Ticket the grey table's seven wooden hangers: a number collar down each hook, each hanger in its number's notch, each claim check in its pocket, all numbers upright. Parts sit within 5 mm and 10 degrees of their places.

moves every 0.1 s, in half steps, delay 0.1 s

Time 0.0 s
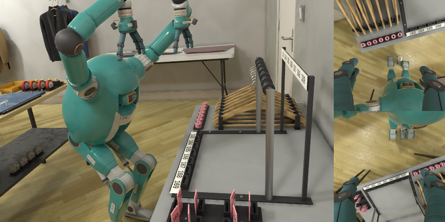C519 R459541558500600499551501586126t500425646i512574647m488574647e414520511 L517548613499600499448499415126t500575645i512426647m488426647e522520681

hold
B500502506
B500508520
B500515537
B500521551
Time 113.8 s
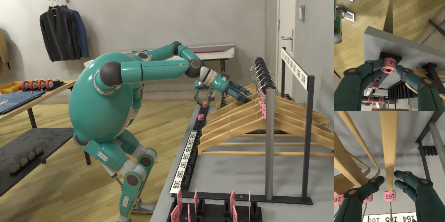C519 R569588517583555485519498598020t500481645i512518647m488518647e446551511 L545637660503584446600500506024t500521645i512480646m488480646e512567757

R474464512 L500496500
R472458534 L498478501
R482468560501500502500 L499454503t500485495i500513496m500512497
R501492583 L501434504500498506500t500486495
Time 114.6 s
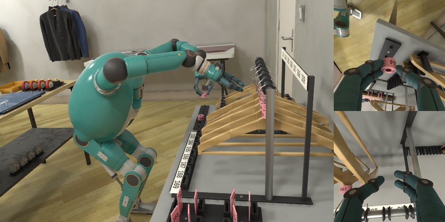C519 R567584544582556487518497598020t500481645i512518647m488518647e455548516 L545620662495584446599513511024t500521645i512480647m488480646e510562758

R524524604503498501500e569498536 L506468515500486534500t500487496
R524524604503498501500e571500542 L506468517502486533500
R524522604e571498548 L504468518502486533500
R524522604 L504466518502486533500
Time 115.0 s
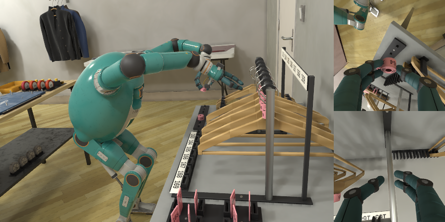C519 R572590570582556488517496598020t500481645i512518647m488518647e471547525 L546612667478580445589540523025t500521645i512480646m488480646e511562757

R524522604501498502500 L506466517502484533500
R524524604 L504462518500484534500
R524524604503498501500 L504460518499486532500
R524524604e560508576 L504460518501486532500
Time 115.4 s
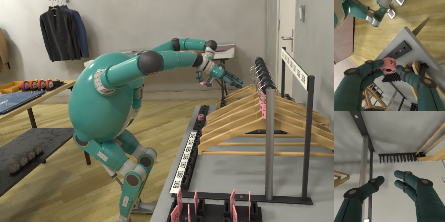C519 R577595593581557489516495599020t500481645i512518647m488518647e486550539 L546603670465573441572561533025t500521645i512480646m488480646e512561756

R523522602e556508582 L504460518502486533500
R523522602500498500500e550512584 L504458518502486533500t500488496i500510497m500509497
R524524604503498501500e545516586 L502456516502486533500e502490495
R524522604e539520588 L502454516500486534500
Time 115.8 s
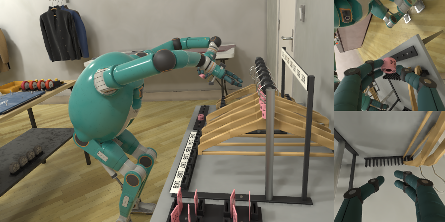C519 R582600616581558491515494599020t500481645i512518647m488518647e497552558 L547594674454563438551576540025t500521645i512480646m488480646e513560754

R522522601e533524590 L504452518499486532500
R526534588500498500500e528530588 L504454518502486533500
R532542569e521534573 L502452518502484533500
R537550536e512536549 L502452518502484533500
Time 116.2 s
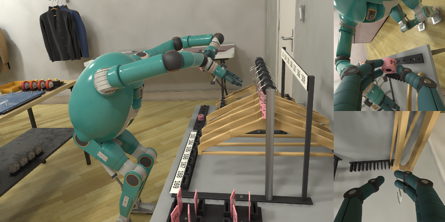C519 R588607635580559491515494599020t500481645i512518647m488518647e503559577 L547583678447551432525586545025t500521645i512480646m488480646e513559754

R534552506 L502452518501486532500
R530546493 L501458515500488530500
R523536494 L502468512501490525500
R514518497 L501480508499494513500
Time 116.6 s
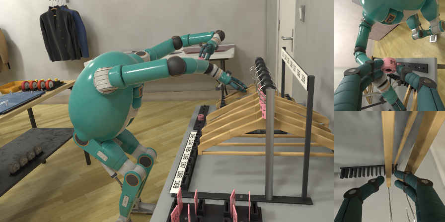C519 R594616636581559491515494599020t500481645i512518647m488518647e505566581 L548574681444540427503588547025t500521645i512480646m488480646e512558754

hold
L500500500500500500500
hold
hold
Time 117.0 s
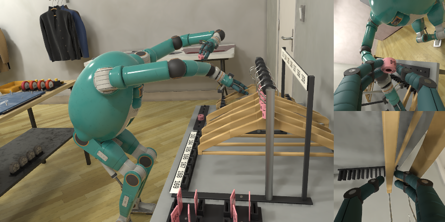C519 R595618636581558492515494599020t500481645i512518647m488518647e505566581 L548572682444538426499589546025t500521645i512480646m488480646e512557754

hold
R499498498
hold
hold
hold
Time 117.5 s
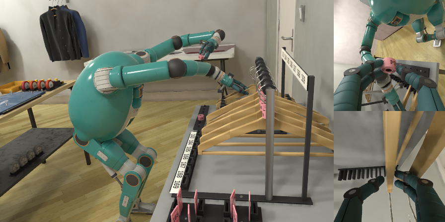C519 R595618635581558492515494599020t500481645i512518647m488518647e505566581 L548572682444538426499589546025t500521645i512480646m488480646e512557754

R501500502498504501500t500505500i500494500m500495500 L499494498498500507500
R501500502494508502500 L501488497497498516500
R499500503492510503500t500505500i500494500m500495500 L501484497495498521500
R499500503494508502500t500505500i500494500m500495500 L501482497494498524500
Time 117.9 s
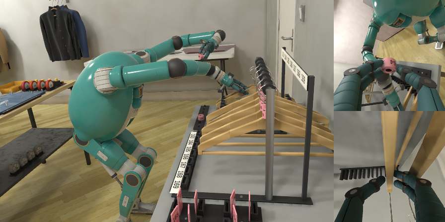C519 R595618635580559487519497598012t500485645i512514647m488515647e505566585 L548571681442533425492589545025t500521645i512480646m488480646e513558753

Rt500501500i500497500m500495500 L501480497494498525500
Rt500499500i500499499m500495500 L500480496495496527500
Rt500507497i500494497m500496498 L500480496495496527500
R500498500t500518492i500486494m500489495 L500480496495498527500
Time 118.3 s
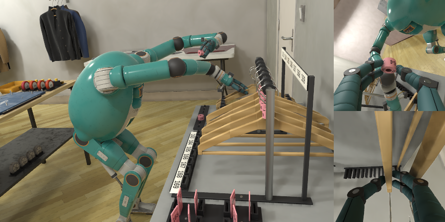C519 R595618636579559484521498598009t500485646i512511647m488511647e505566586 L548565680439516422471587540025t500521645i512480646m488480646e514560753

R498488501499500498500t500528485i500480491m500483491 L502480495494498525500
R494472500t500528484i500478489m500480490 L502480495494496525500
R489450500 L502480493495496527500
R485428501501498497500 L501482491495498527500
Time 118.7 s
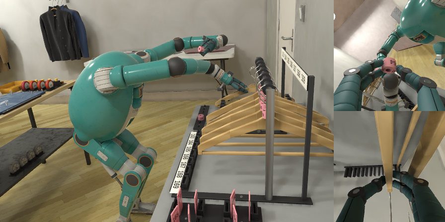C519 R594612636579559484521499598006t500488645i512511646m488511646e505563585 L548560679439500421453581536025t500521645i512480646m488480646e515561753

R479408501500498496500e490442478 L500482487494498525500e502502499
R472400500500498496500e488438479 L500482483494496525500
R456402495500496496500e483436466 L502482482494496525500
R440412492500496496500e478436459 L503484480495498527500
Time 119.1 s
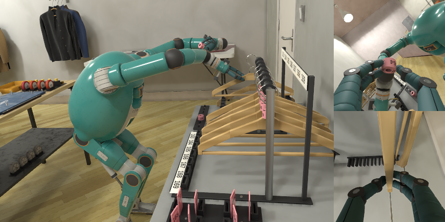C519 R589594636581556486519497598006t500488645i512511646m488511646e502550579 L549557676442487420439573532025t500521645i512480646m488480646e514562753

R430418490500496494500 L504484475495498527500
R425422487499496496500 L502486471495496527500
R422424486499494496500 L503486469495496527500
R419426487499492496500 L505486466494498525500
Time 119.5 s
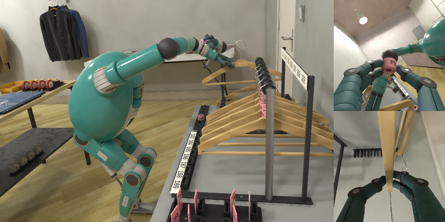C519 R571573633584553489514497599006t500488645i512511646m488511646e496538568 L550553670449470419423558528025t500521645i512480646m488480646e515563753

R415430484499486498500 L504488460494498525500
R415438482500480500500t500526485m500479489 L506488457497496527500
R421454482500472500500e452474428 L507488455497498527500
R430472483499466503500e451486424 L506488453497498527500
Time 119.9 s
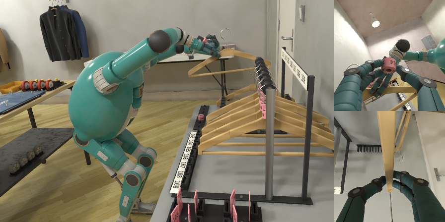C519 R555561630586552499502498600006t500488645i512511646m488511646e486530554 L551550662456460420414544525025t500521645i512480646m488480646e517564751

R443488485500462504500 L505490451497496527500
R453500488500462506500 L506490453495496527500
R462504489500464504500 L509492454494496525500
R467504491500470504500 L509494456496498523500
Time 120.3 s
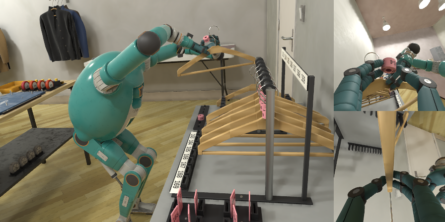C519 R542559627581554522475498597006t500488645i512511646m488511646e477533539 L553547651467449420406526522025t500521645i512480646m488480646e519566748

R474502493500476504500 L510496458495498521500
R483502495499484503500 L511498460494496519500
R493502498500492500500 L511500462495494515500
L513500465494496513500
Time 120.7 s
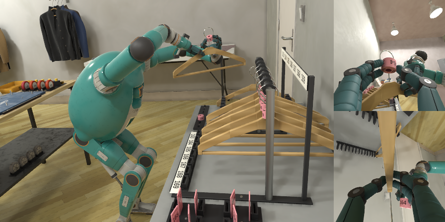C519 R537560626575556535460498591006t500488645i512511646m488511646e473535533 L556546641479441422402512518025t500521645i512480646m488480646e523570744

R500500500 L511500472496498512500e511504483
L507500478497498510500
hold
hold
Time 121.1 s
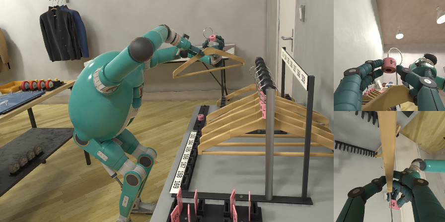C519 R537560626575556535459498591006t500488645i512511646m488511646e473535533 L558546636483438424402506517025t500521645i512480646m488480646e525571741

hold
L500500500
hold
L500494494499500498500
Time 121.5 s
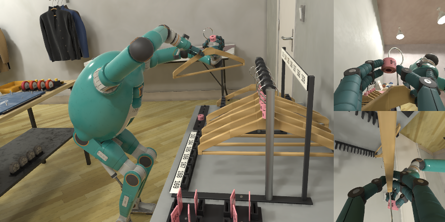C519 R537560626575556535459498591006t500488645i512511646m488511646e473535533 L558546636484438424402506517025t500521645i512480646m488480646e525571741

L501490491
L501486491497500499500
L499482496496500501500
L496478495485498506500
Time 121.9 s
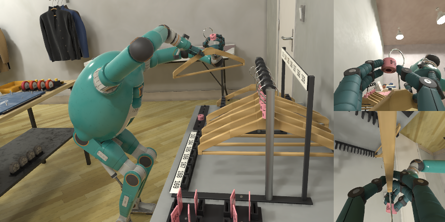C519 R537560626575556535460498591006t500488645i512511646m488511646e473535533 L558543634483436425402506517025t500521645i512480646m488480646e526571739

L495476493476496505500
L499474492482498485500
L500472496492500460500
Ri500479490m500478488 L502474499504502447500
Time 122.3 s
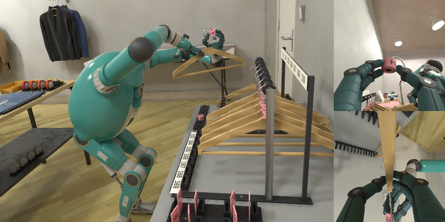C519 R537560626575556535460498591006t500488645i512511646m488511646e473535533 L557537633476430433403520514025t500521645i512480646m488480646e529573734

L502480499513502442500
L502482499516504441500e514450458
L499482498517504442500e512446457
L497480497519502442500
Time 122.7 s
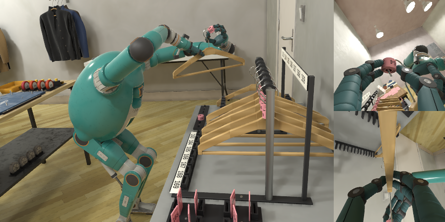C519 R537560626575556535460498591006t500488645i512511646m488511646e473535533 L557534633448455427421558521025t500521645i512480646m488480646e531563725

L495482498522500443500
L493484498522498445500
L491484499522498443500
L490484497522500443500
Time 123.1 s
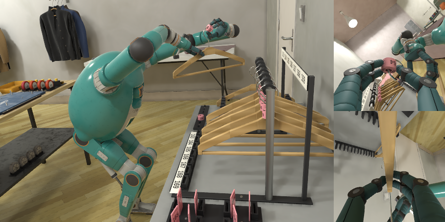C519 R537560626575556535460498591006t500488645i512511646m488511646e473535533 L555531633437493423452581533025t500521645i512480646m488480646e531551718

L490486495523500442500
L487488494523498442500
L485488495522498443500
L483490495522500443500
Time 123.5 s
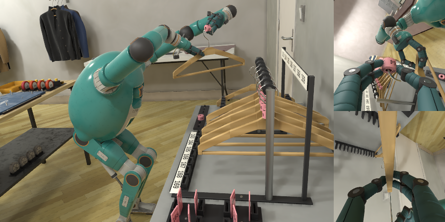C519 R537560626575556535460498591006t500488645i512511646m488511646e473535533 L553529631443534425489587547025t500521645i512480646m488480646e527538713

L483494494522500443500
L485496493517500442500e468444505
L485498493515502441500
L483500495516504441500e474466516
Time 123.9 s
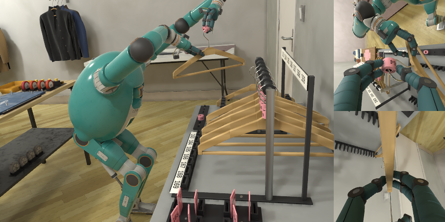C519 R537560626575556535459498591006t500488645i512511646m488511646e473535533 L550529630465565432526576559025t500521645i512480646m488480646e521526713

L483502495517504442500e484480514
L483502495517506442500e492492512
L485506493516506441500e497500510
L487508494516506441500e497500510
